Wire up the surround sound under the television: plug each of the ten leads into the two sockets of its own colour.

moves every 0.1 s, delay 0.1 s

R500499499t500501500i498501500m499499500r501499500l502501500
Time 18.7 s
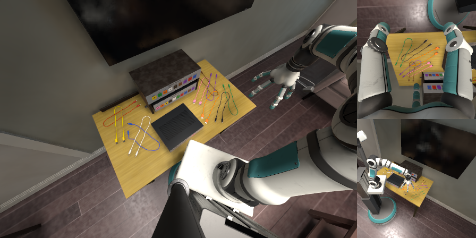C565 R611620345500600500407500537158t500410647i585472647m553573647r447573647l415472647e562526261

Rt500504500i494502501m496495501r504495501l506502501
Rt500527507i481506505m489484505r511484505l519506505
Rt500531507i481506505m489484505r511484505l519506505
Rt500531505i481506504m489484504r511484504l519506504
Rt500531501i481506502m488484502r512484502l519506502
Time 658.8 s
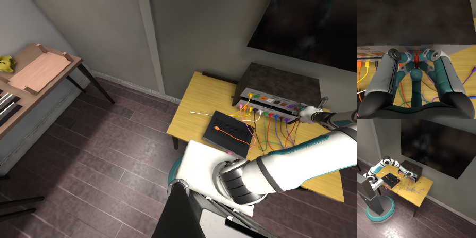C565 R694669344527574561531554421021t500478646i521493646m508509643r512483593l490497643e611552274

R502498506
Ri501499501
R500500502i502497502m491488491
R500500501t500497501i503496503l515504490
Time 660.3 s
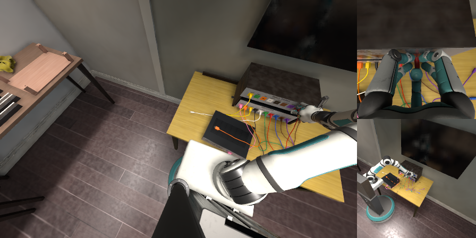C565 R694669344527574562531554422024t500481645i519495644m513516643r512483593l482494642e611552274

Rt500497501i505493504l501500500
Rt500497502i503493504
Ri503492503
Rt500497501i503492503l501500500
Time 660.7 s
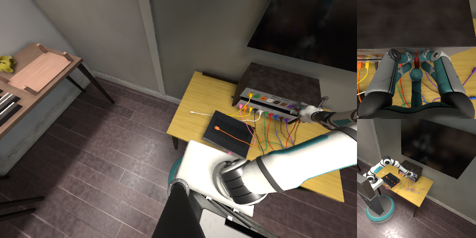C565 R694669344527574562531554422024t500479646i520493646m512514643r512483593l482494642e611552274

Ri504492503
Rt500497501i505493503
R499500500501499500500i507493503
R497501493504498499500i508493503
R495503487506498498500
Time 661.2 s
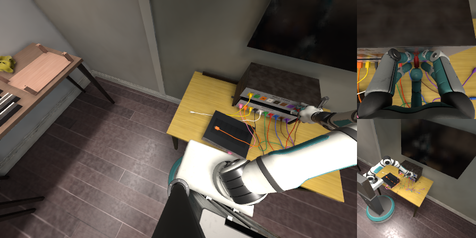C565 R693670342526572564532556423026t500477647i523490648m512514643r512483593l482494642e611552272

R497501489505499498500t500501500i499504498
Rm499500502l501501502
Rm498499502l503501502
Rm497498502l504502501
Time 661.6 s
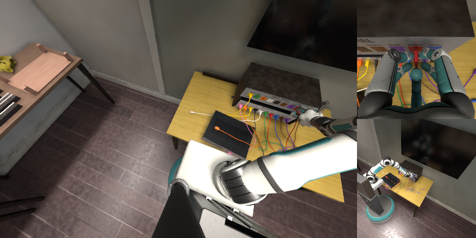C565 R693670340527569567534558426025t500477647i523493647m512514645r512483593l483494644e612552271

Ri499500500m498499502l502501502
hold
R499499498
Rl500500501
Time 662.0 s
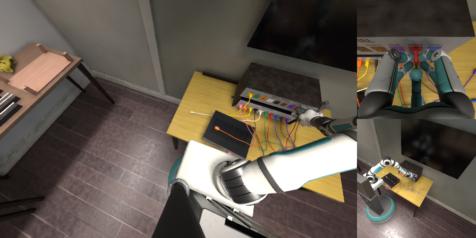C565 R693670340527569567533558426024t500477647i522493647m510513646r512483593l485495646e612552271

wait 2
Rm494491497l510503497
Rm491488492l514505492
Rm491488492l515505492
Rm490487489l515505489
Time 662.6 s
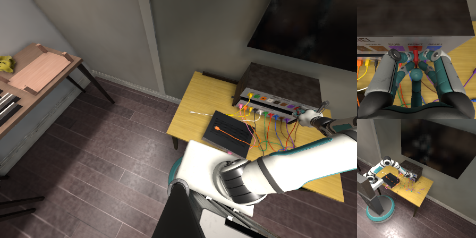C565 R693670340527569567533558426019t500477647i522493647m506507644r512483593l491497644e612552271

Rm489488489l515506489
Rm489489489
hold
Rl513508490
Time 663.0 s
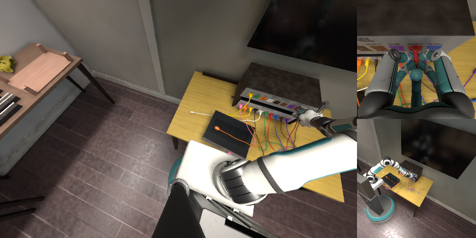C565 R693670340527569567533558426018t500477647i522493647m506505643r512483593l493496643e612552271

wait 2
R499498501
R499498503
R500497506
R502497509
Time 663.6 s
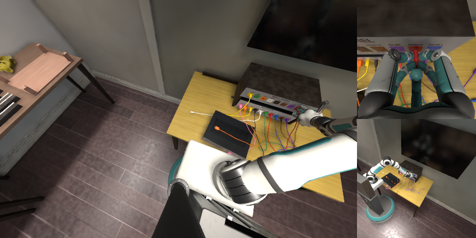C565 R693670341527569567533558426019t500477647i522493647m505507643r512483593l492497643e612552271

R503496511
R504496513
R504496514
R504496514
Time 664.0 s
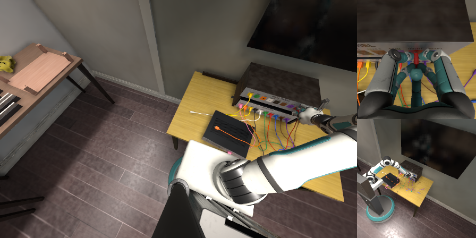C565 R694669343527570566533558426021t500477647i522493647m502512643r512483593l488503643e612552273

R504496513
hold
hold
hold
hold
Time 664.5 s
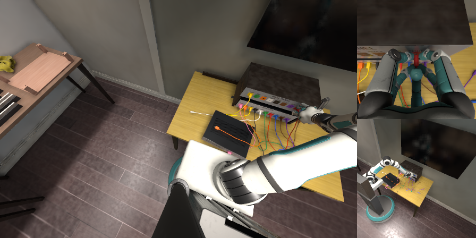C565 R694668344527570566533558425022t500477647i522493647m500514643r512483593l487505643e612552273

R503497511
R502497511
R503497514
R505497517
R505497517
R504498515501499499500
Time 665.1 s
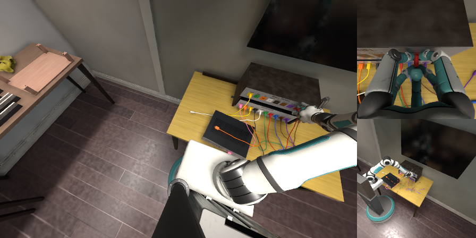C565 R694668345527570566533558425022t500479646i521494646m499515643r512483593l485507643e612553274

hold
Rt500497500i502498502
Ri503496503
Rt500496500i504495503
Ri506494504
Rt500496502i508492504
R503497512
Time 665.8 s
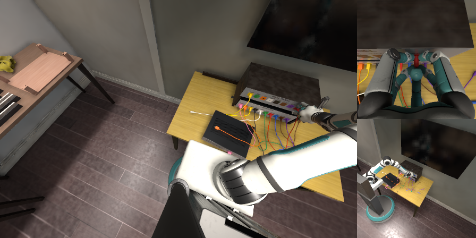C565 R694668345527570566533558425023t500479645i519495646m499515643r512483593l485506644e612553274

R501499506
R498501500
R496502496t500500501i501500499
R496502494i500502498m492483489l517501490
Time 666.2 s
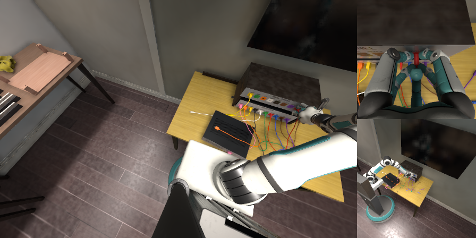C565 R693669342527570566533558426022t500476647i523490648m504510644r512483593l490501643e612552272

R496500495i498505497m489486489l514504491
Ri499502499l512507491
Rm487489489l512509491
R498498498i500499501
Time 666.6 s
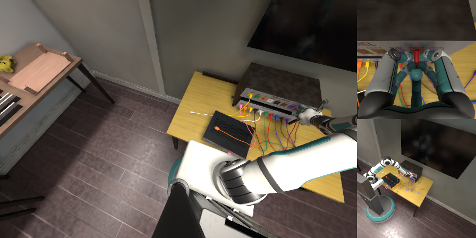C565 R693670341527569567534558426020t500477647i521494646m506508644r512483593l491499643e611552271

Rm501501498l497499499
Rm505506500l492497500
hold
Rm505506500l492497500
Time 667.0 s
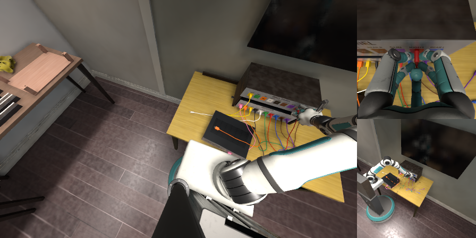C565 R693670341527569567534558426023t500477647i522493647m509511643r512483593l486497643e612552271

Rm503504502l495498502
Rm500501502l499499503
Rm498499502l503500502
Rm498498502l503500502
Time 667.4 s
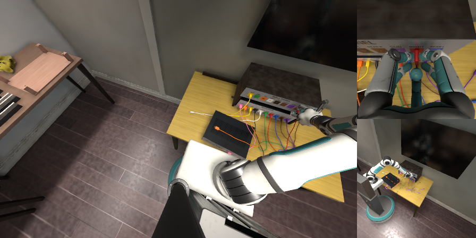C565 R693670341527569567534558426025t500477647i522493647m511515645r512483593l482495646e612552271

hold
hold
hold
R498486490500502500500
R499475480500505501500
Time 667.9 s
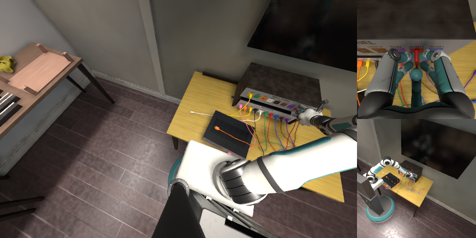C565 R692670341527570567533558426024t500477647i522493647m509513646r512483593l484495647e610550270

R509477471499514503500
R520488466497524504500
R528500465496529504500
R530508467496530504500
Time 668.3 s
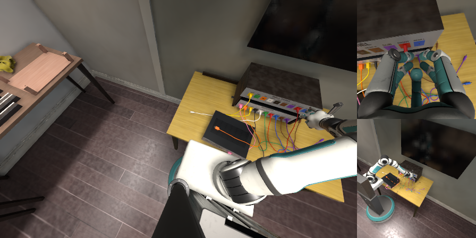C565 R699662328540573556511557419024t500477647i522493647m509513646r512483593l485495647e606545266

R529516470497529503500
R526518474497527502500
R518516482497520501500
R511510489498512500500
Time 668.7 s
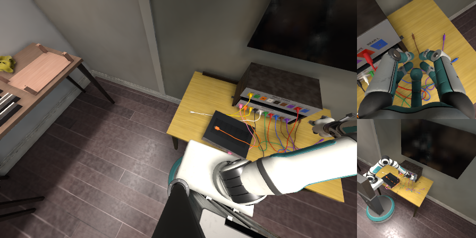C565 R711669315555577533474553419024t500477647i522493647m509513646r512483593l485495647e610549268

R507508492498509500500
R506507492498508500500
R506507493499508500500
R507507493499509500500
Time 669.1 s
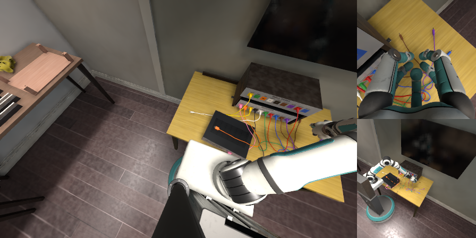C565 R715673311558578524463551422024t500477647i522493647m509513646r512483593l485495647e613552270

R510514488499514499500
R516524481498520498500
R521531476498525496500
R522535473499528494500
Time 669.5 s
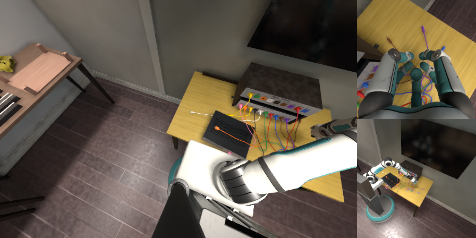C565 R721682304563577507446550433024t500477647i522493647m509513646r512483593l485495647e619561274

R519538473500528493500
R516540475501526492500
R510538482501519494500
R504534490500510496500
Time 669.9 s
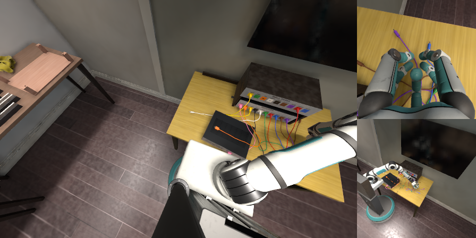C565 R730699292568571481429557458024t500477647i522493647m509513646r512483593l485495647e627578278

R501521495500504498500
R499508498
hold
hold
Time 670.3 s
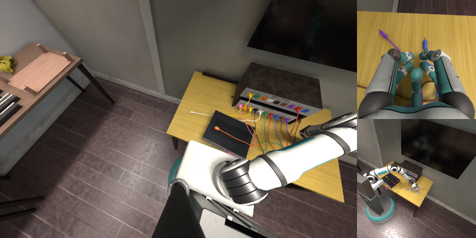C565 R730707291568570477428558462024t500477647i522493647m509513646r512483593l485495647e629583279

hold
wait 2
R511504489500501500500
R523509478500503500500
R527512474500503500500
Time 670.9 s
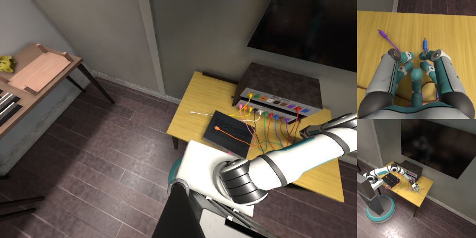C565 R734708287568570476427558463024t500477647i522493647m509513646r512483593l485495647e632588277

R525511476500502499500
R514509485
R504507495
R499505500
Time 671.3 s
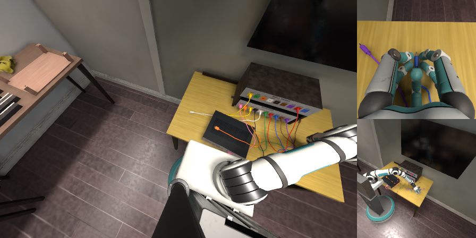C565 R742714280567570475427558465024t500477647i522493647m509513646r512483593l485495647e635595274

R499503500
hold
Rm499502501l498501501
Rm499504502l497502502
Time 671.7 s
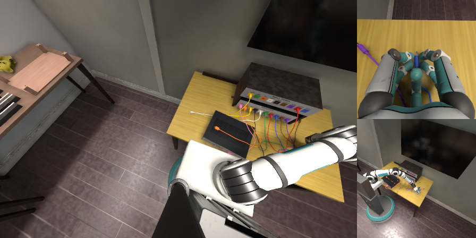C565 R743715280568569475427559465024t500477647i522493647m510512646r512483593l486494646e635596274

Rm498505502l496502502
Rm498506502l495502502
Rm498507502l493502502
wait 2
R498503500
R498504500
hold
Rm501500500l500499500
Rm501501500l500499501
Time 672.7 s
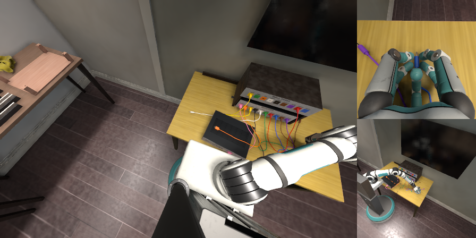C565 R743714280568569474427559465024t500477647i522493647m509513647r512483593l485496646e635596274

Rm502502500l499499501
Rm493494498l507503499
Rm489488491l515507490
hold
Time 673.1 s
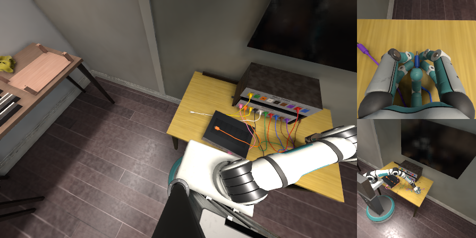C565 R743715280568569475427559465022t500477647i522493647m509509646r512483593l489494646e635596274

Rm492493493l510508491
Rm491495494l508508493
hold
hold
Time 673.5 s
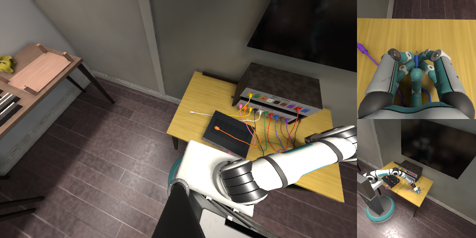C565 R743715280568569475427558465021t500477647i522493647m509507644r512483593l491494644e635596274

hold
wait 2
Rm488489489l514507489
Rl514508489
Rm488489490l514508490
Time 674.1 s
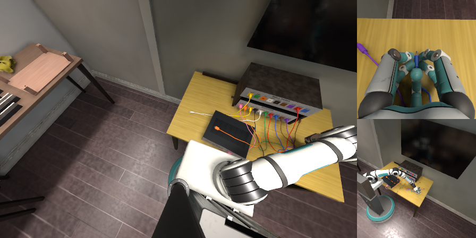C565 R742716280567569475427558465020t500477647i522493647m508507644r512483593l491494643e635597274

hold
Rm488490491
Rl513509490
hold
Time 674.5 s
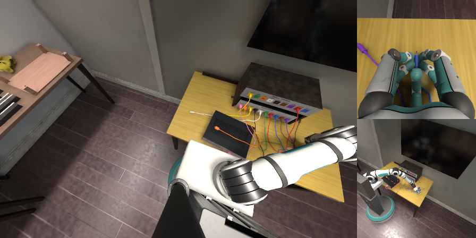C565 R742716280567569475427558465020t500477647i522493647m509507644r512483593l491494643e635597274

hold
hold
R499485500
R498471500500499500500
R495460503500496501500
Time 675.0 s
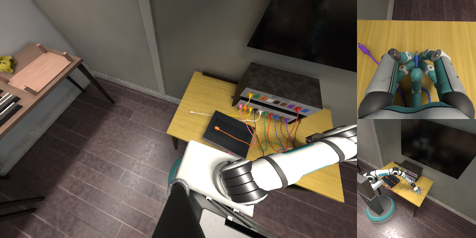C565 R742710280568569475427558464021t500477647i522493647m509507644r512483593l491494643e634591273

R490459506499492503500
R485459509499487504500
R479462511500484505500
R476464510500483505500
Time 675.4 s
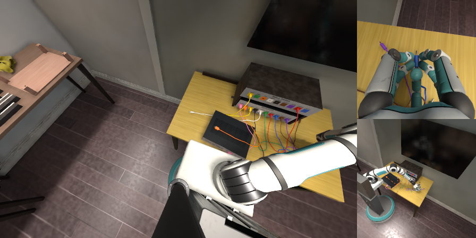C565 R736693284567573486432554451021t500477647i522493647m509507644r512483593l491494643e628573271

R475467510500483505500
R476471509500484504500
R477473509501486503500
R477476508501486503500
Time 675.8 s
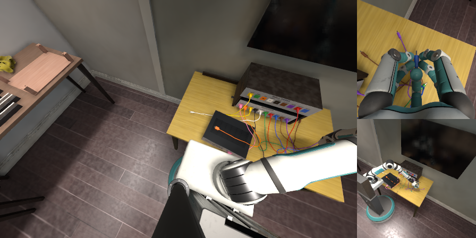C565 R726680289564576502442551436021t500477647i522493647m509507644r512483593l491494643e619558267

R477477507501487502500
R478478507501487501500
R479479507501487501500
R480480507501488501500
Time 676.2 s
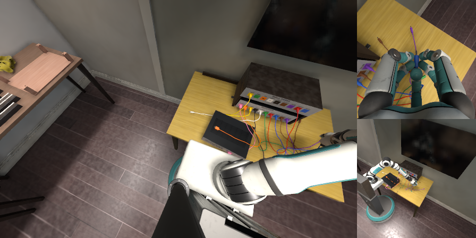C565 R717670293561578516455550426021t500477647i522493647m509507644r512483593l491494643e611549263

R480480507501488500500
R481481508502487499500
R481482509502487499500
R482483513502485498500
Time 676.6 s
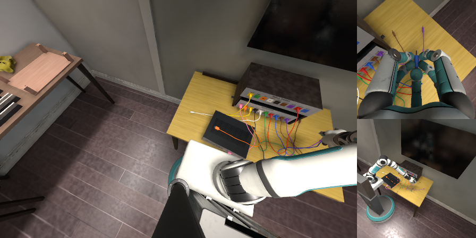C565 R709662298557577528470552420021t500477647i522493647m509507644r512483593l491494643e604542260

R484485518502483498500
R487490523503480498500
R490495527503478498500
R494501530503479498500
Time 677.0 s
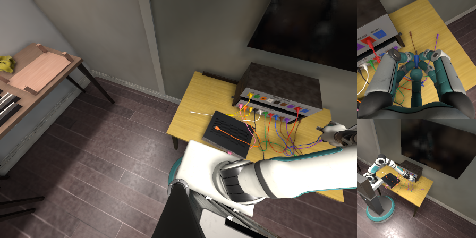C565 R704658308549574547496555417021t500477647i522493647m509507644r512483593l491494643e602541259

R497504531503480498500
R496508531502480498500
R494510529502481498500
R494513528502484498500
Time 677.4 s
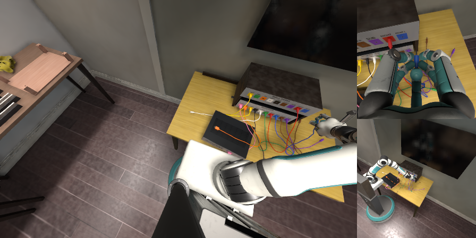C565 R701661322535571561522557421021t500477647i522493647m509507644r512483593l491494643e609546263

R496515525502487498500
R499514521501491499500
R501512515
R501506507
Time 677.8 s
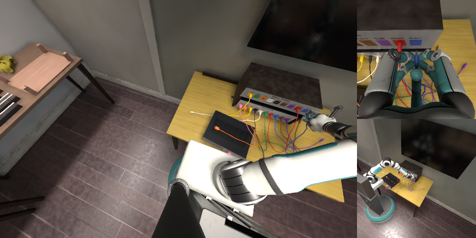C565 R701668332527570566533558426021t500477647i522493647m509507644r512483593l491494643e614553267

R499501501
hold
hold
hold
hold
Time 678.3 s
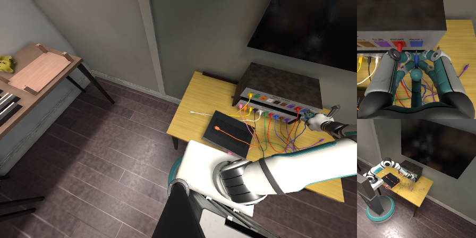C565 R701668332527570566533558426021t500477647i522493647m509507644r512483593l491494643e615553267

hold
R502500506497500501500
R504502512494500502500
R503501512
R502500506
